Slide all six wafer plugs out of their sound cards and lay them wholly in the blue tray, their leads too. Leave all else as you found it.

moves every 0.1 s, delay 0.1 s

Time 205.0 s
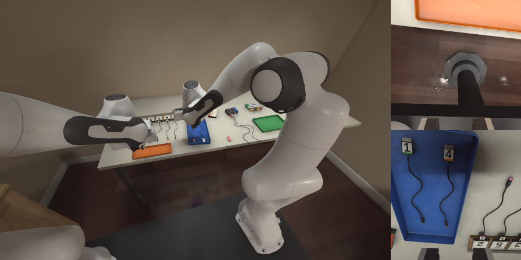C543 R488645426495596527403501476030e557538338 L427638360501600500594499533030e409532255

R450513520506500503500 L467490479499498500500
R450513520506500502500 L476493484
R451513521506500502500 L487497492499499501500
R451513521506500502500 L496499497
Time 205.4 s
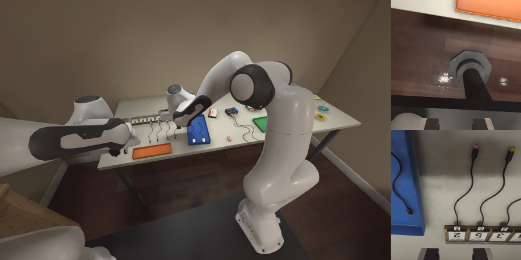C543 R465651435492594535403501477030e547548352 L413633350501600501593499536030e410534240

R450513521506500502500
R451513521506500501500
R451512521507500502500
R451512521507501502500
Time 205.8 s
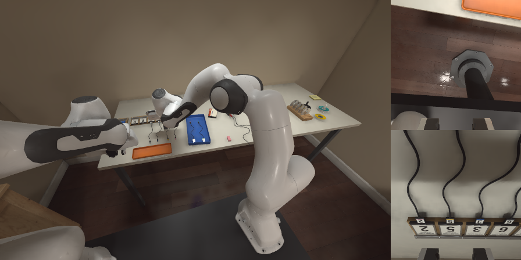C543 R443657444491591541403501477030e534562361 L412633349500600500593500536030e410534240

R451512520507500502500
R453511519506500502500
R463510516505500501500
R472507512505500501500
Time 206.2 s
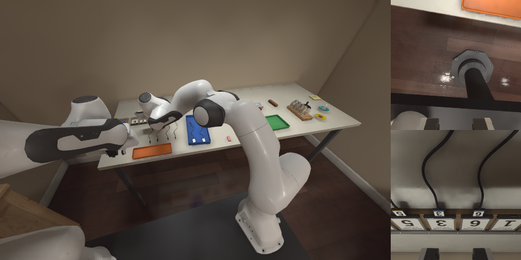C543 R422662453489587548402500478030e520583365 L412633350500600500593500536030e410534240

R484503507
hold
hold
hold
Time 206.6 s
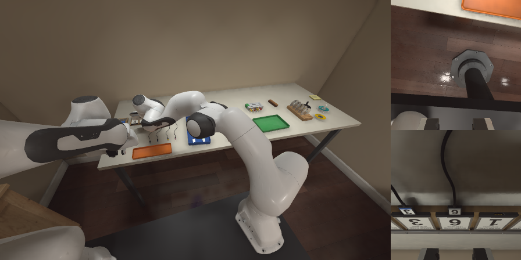C543 R414664456489585551402500478030e514594365 L412633350500600500593500536030e410534240

hold
hold
hold
R501499501
hold
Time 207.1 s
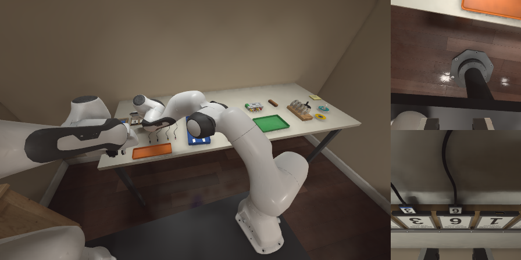C543 R414664456489585552402500478030e514593365 L412633350500600500593500536030e410534240

hold
hold
R499510503
R499520506
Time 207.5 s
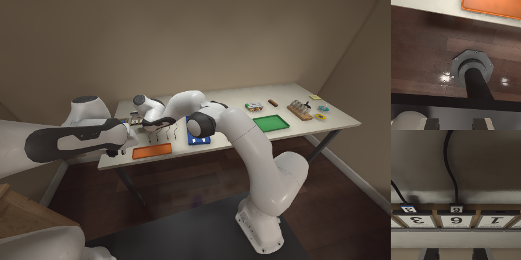C543 R414664456488585552402500478030e514593365 L412633350500600500593500536030e410534240

R499528507
R499526507
R498523504
R499517502
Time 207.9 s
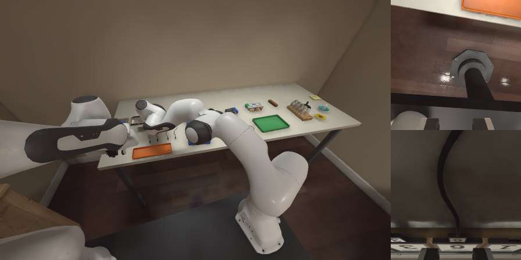C543 R414676459489585551402500478030e513604366 L412633350500600500593500536030e410534240

R499508500
hold
hold
hold
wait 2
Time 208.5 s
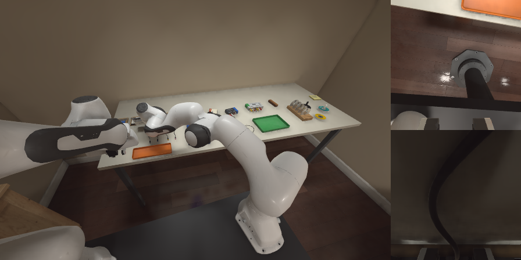C543 R414679459489585552402500478030e512609366 L412633350500600500593500536030e410534240

R499500499
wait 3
R500500500500500500470
hold
hold
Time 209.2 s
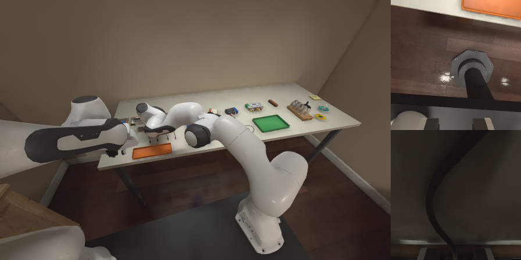C543 R413679459489585552402500478030e512609366 L412633350500600500593500536030e410534240

hold
hold
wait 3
R501500496
R502500491
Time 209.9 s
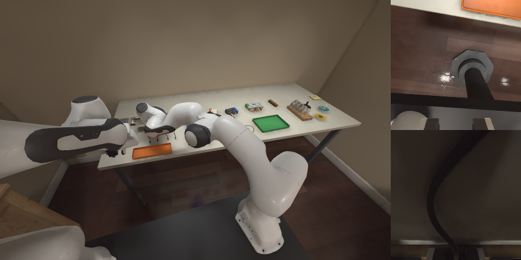C543 R413679459489585552402500478017e512609366 L412633350500600500593500536030e410534240

R503499485
R504494482e505471499
R505477483e508463498
R504460485e510457495
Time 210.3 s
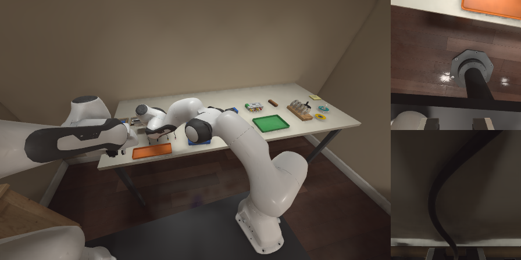C543 R415678453488584552402500478017e513599365 L412633350500600500593500536030e410534240

R503450484
R504449483
R504448483
R505448482
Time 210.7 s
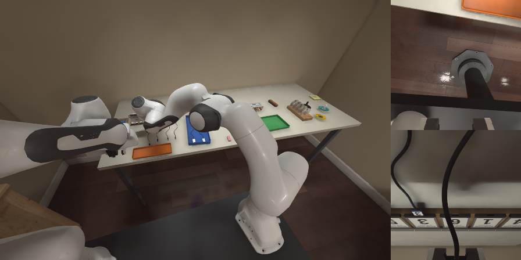C543 R416659446488584552402500478017e518580362 L412633350500600500593500536030e410534240

R507450481
R511452481
R525462487498501499500
R540474493497502499500
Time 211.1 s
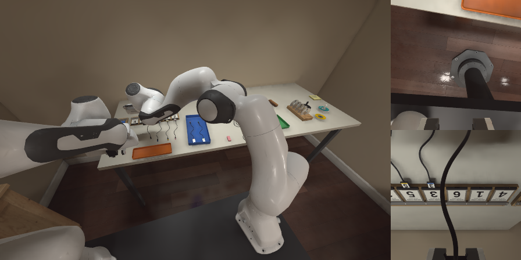C543 R420637438488584552402500478017e524563354 L412633350500600500593500536030e410534240

R550487501496502500500
R553496504496502499500
R555501506496502499500
R555501506497502499500
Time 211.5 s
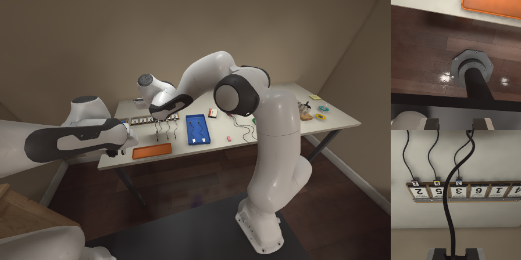C543 R440630437490586549402500480017e537550349 L412633350500600500593500536030e410534240

R555500506497502499500
R554500506496502499500
R555500507496502499500
R555500506497502499500
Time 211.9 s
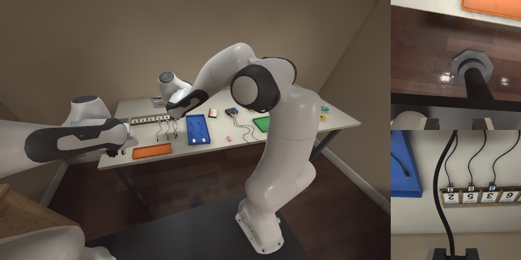C543 R463630439491589546402499483017e548542343 L412633350500600500593500536030e410534240

R555501506497503499500
R554501506497503499500
R553501506497502499500
R550500505497502499500
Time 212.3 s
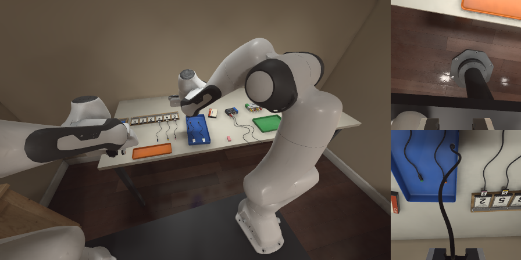C543 R488630442493590542401499486017e556538337 L412633350500600500593500536030e410534240

R540500504498502499500
R529500503498501499500
R515500501
hold
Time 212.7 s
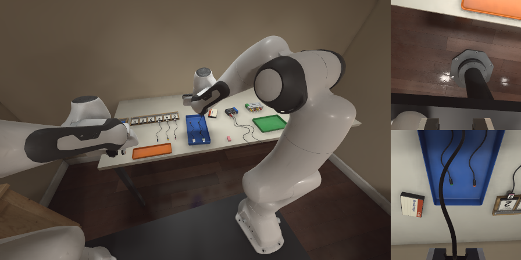C543 R505630444495592539401500487017e560535333 L412633350500600500593500536030e410534240

R499500500
hold
hold
R500500500
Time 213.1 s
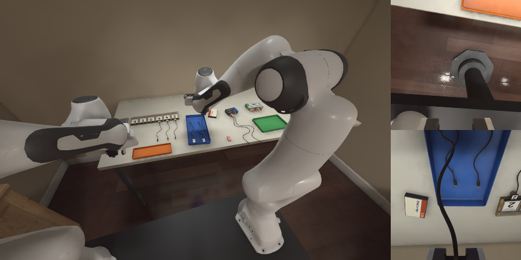C543 R507630444495592539401500488017e560535332 L412633350500600500593500536030e410534240

hold
hold
hold
hold
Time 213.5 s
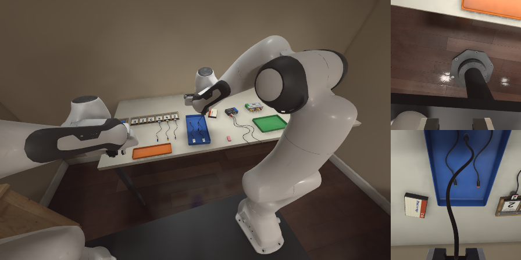C543 R507630444495592539401500488017e560535332 L412633350500600500593500536030e410534240

R500512500
R500525501
R501536505
R501538512
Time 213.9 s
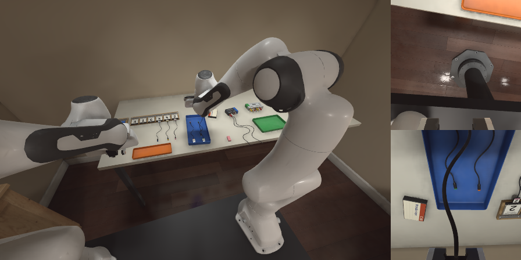C543 R507636444495592539401500488017e560536335 L412633350500600500593500536030e410534240

R500536524e497518538
R500532533
R501529537
R500529537
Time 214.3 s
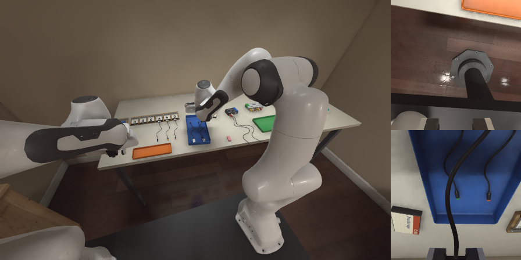C543 R507651454496592538401500488017e558544351 L412633349500600500593500536030e410534240

R500531534
R501533530
R501534523
R500534516
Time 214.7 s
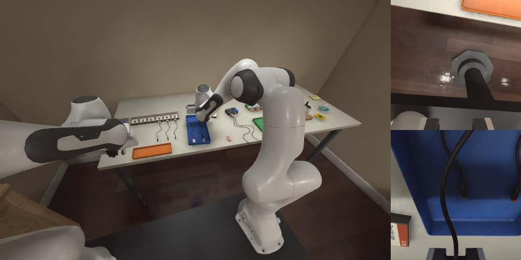C543 R507665469495592538401500488017e555557366 L412633350500600500593500536030e410534240

R499529508
R499522503
R500511500
hold
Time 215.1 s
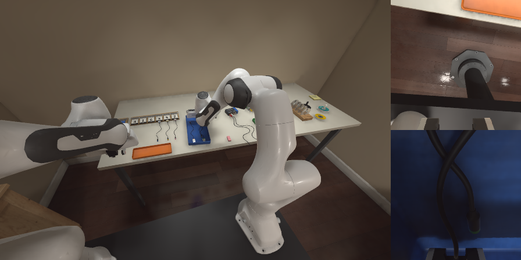C543 R507678473495592538401500488017e552566373 L412633350500600500593500536030e410534240

R500500500
hold
hold
hold
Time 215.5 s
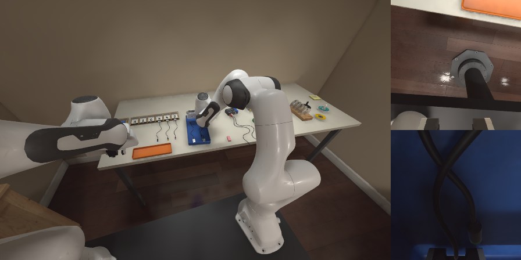C543 R507679473495592539401500488017e552566373 L412633350500600500593500536030e410534240

R500499500500500500513
hold
hold
hold
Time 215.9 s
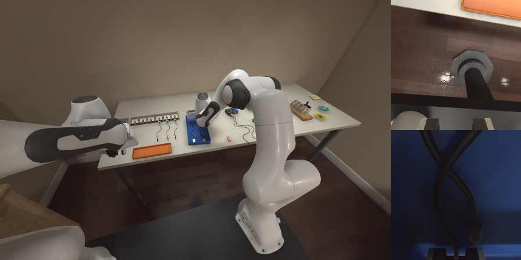C543 R507679473495592539401500488018e552566373 L412633350500600500593500536030e410534240

hold
hold
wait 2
R500494500
R500482500
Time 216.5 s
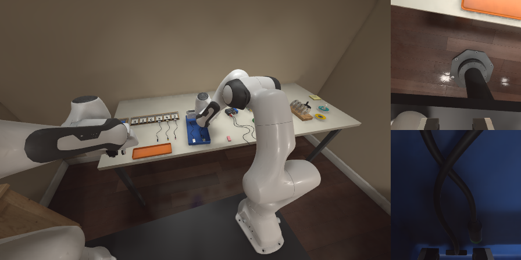C543 R507679473495592539401500488030e552566373 L412633350500600500593500536030e410534240

R497469500
R491461498
R479466496
R464479494498499500500
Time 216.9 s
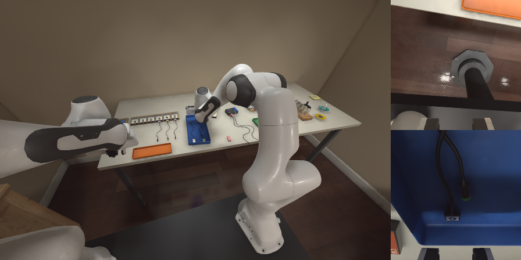C543 R505667473495592539401500488030e554560369 L412633350500600500593500536030e410534240

R452493491497498499500
R449498490497498499500e483510503
R448499491498498499500
R450500492498498500500
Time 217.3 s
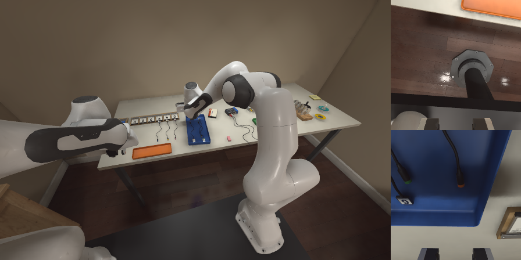C543 R486661469495593535401500485030e548561368 L412633350500600500593500536030e410534240

R448501490498498500500
R449500491498498500500
R449501490498498500500
R449500491498498500500
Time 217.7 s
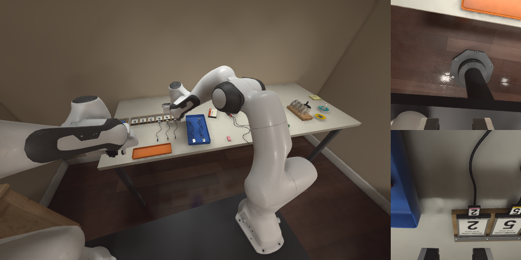C543 R463661465495595532402500483030e538568369 L412633350500600500593500536030e410534240

R449500491498498500500
R449501491498498500500
R454507493499498500500
R462518497499498500500
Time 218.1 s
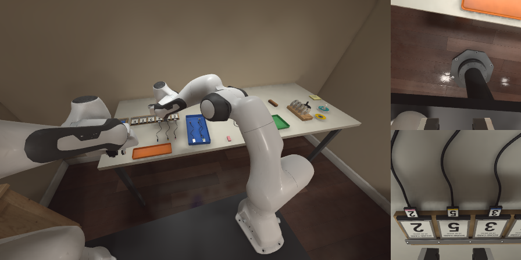C543 R441661461494596528402500480030e527579369 L412633350500600500593500536030e410534240

R475529502
R489534506
R497531507501500500500
R500524506
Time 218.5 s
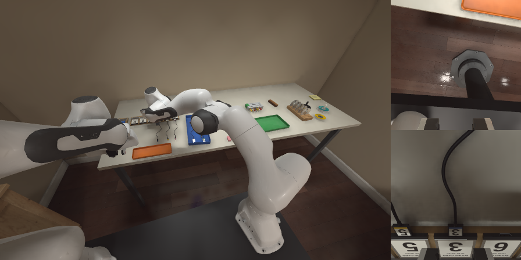C543 R429672461494596526402500478030e519597370 L412633350500600500593500536030e410534240

R500515502
R500506500
hold
hold
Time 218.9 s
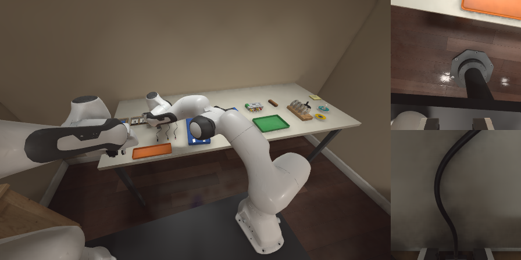C543 R429679462494596527402500478030e518603370 L412633350500600500593500536030e410534240

hold
R500499501500500500470
hold
R500500500
hold
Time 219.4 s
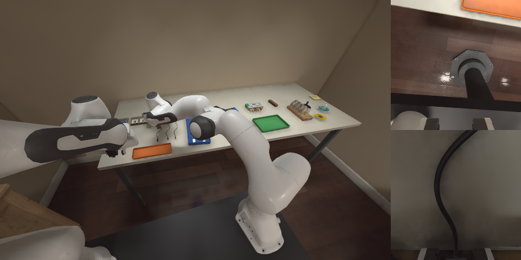C543 R429679462494596527402500478030e518603370 L412633350500600500593500536030e410534240

hold
hold
hold
hold
R501500496
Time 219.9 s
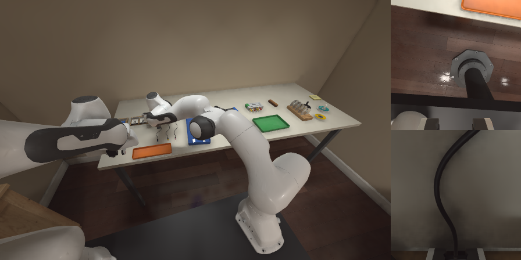C543 R429679462494596527402500478017e518603370 L412633350500600500593500536030e410534240

R502500491
R503499485
R504494481
R505478482e510465497
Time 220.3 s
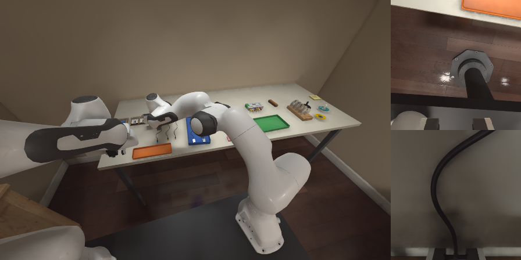C543 R430679457494596527402500478017e519597370 L412633350500600500593500536030e410534240

R504461485
R503451486
R503449484
R504449482
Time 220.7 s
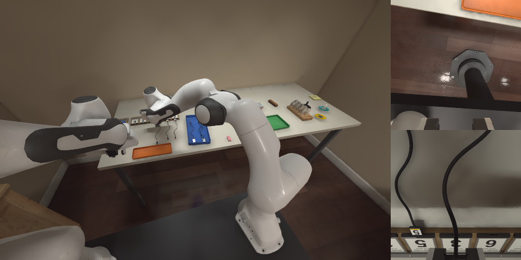C543 R431662450494596528402500478017e523580367 L412633350500600500593500536030e410534240

R504449481
R506450481
R510452482
R524461486499501500500
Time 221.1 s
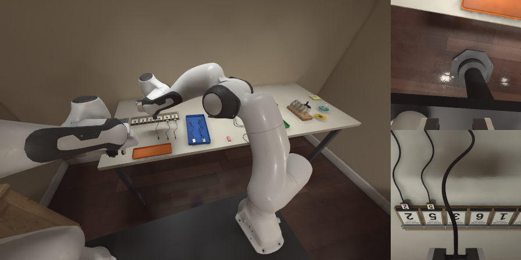C543 R434640442494596528402500478017e529564359 L412633350500600500593500536030e410534240

R538471491499502500500
R549485498499503500500
R552495502499503499500
R554500504499503499500
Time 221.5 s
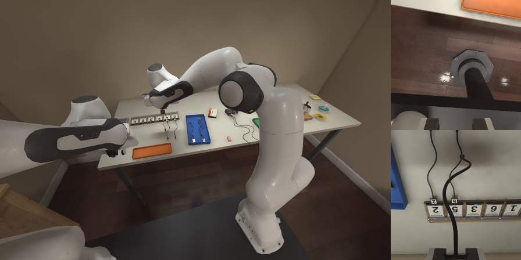C543 R451630439494596528402500481017e540550351 L412633350500600500593500536030e410534240

R554499505
R554499504499502500500
R554500504499503500500
R553500504500503499500
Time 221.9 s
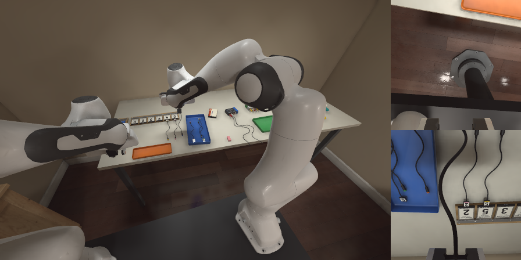C543 R475629441495596527401499484017e550542344 L412633350500600500593500536030e410534240

R549499504500503499500
R539499502
R529500502500502500500
R514500501
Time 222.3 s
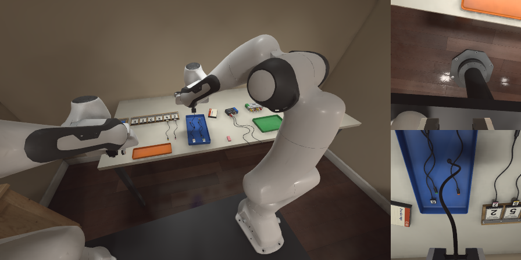C543 R495629442496596528401500488017e557538337 L412633350500600500593500536030e410534240

R504500501
hold
hold
hold
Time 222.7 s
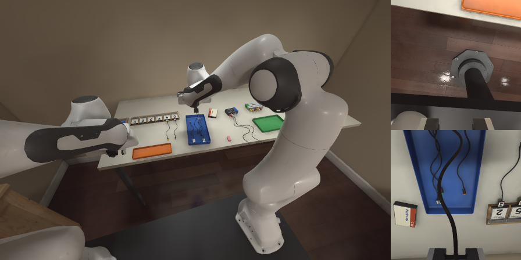C543 R497629442497596528401500489017e558537336 L412633350500600500593500536030e410534240

hold
hold
hold
hold
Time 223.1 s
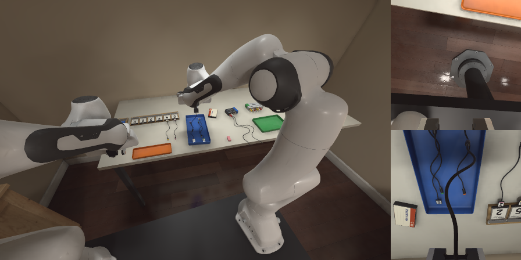C543 R497629442497596528401500489017e558537336 L412633350500600500593500536030e410534240

hold
hold
hold
hold
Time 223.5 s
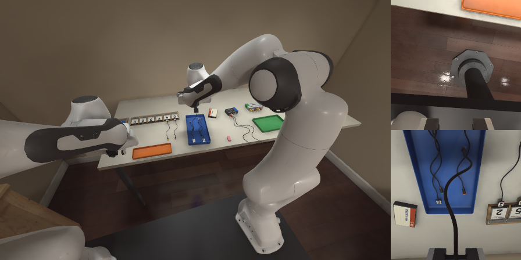C543 R497629442497596528401500489017e558537336 L412633350500600500593500536030e410534240

hold
hold
hold
hold
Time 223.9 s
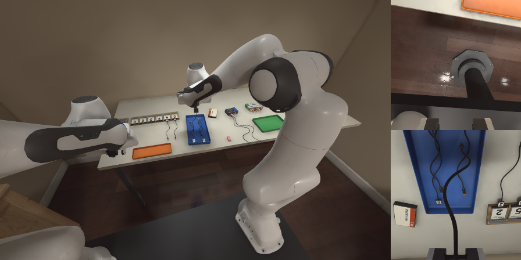C543 R497629442497596528401500489017e558537336 L412633350500600500593500536030e410534240

R500512500
R499525501
R498536506
R497539513
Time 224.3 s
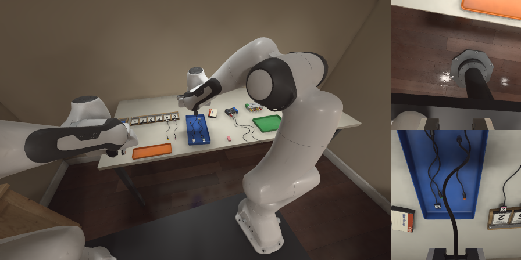C543 R497637443497596528401500489017e557538339 L412633350500600500593500536030e410534240

R495537524500500500500
R493533533
R492531536e492528538
R492531535
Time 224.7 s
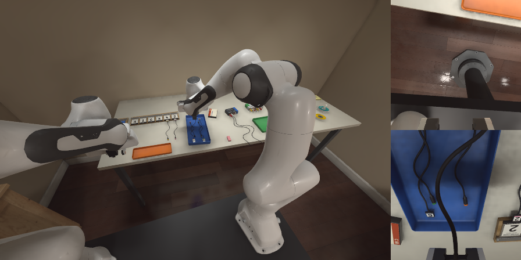C543 R494652455497596527401500489017e553547353 L412633350500600500593500536030e410534240

R494532533
R494533529
R495535522
R496534515
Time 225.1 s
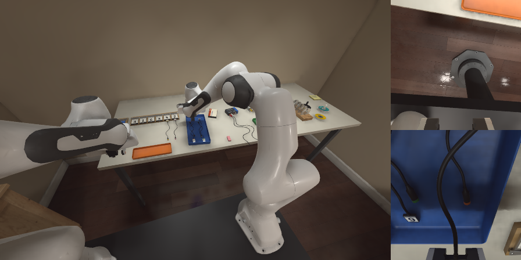C543 R491667468497596527401500489017e549561368 L412633350500600500593500536030e410534240

R498529508
R499523503
R500512500
hold
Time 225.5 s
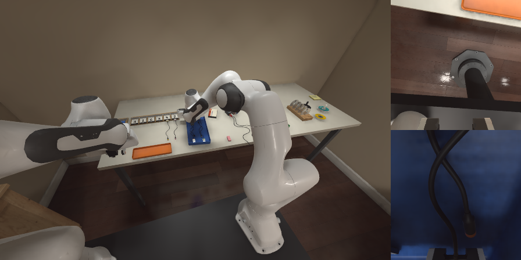C543 R490679471497596527401500489017e546570374 L412633350500600500593500536030e410534240

hold
hold
R500501500
hold
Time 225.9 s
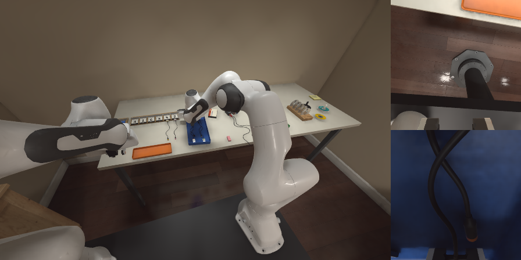C543 R490679471497596528401500489017e545570374 L412633350500600500593500536030e410534240

hold
hold
hold
R500500500500500500513
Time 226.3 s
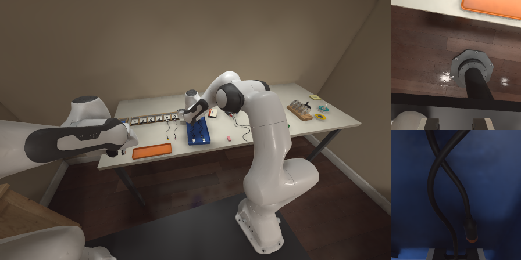C543 R490679471497596528401500489017e545570374 L412633350500600500593500536030e410534240

hold
hold
hold
hold
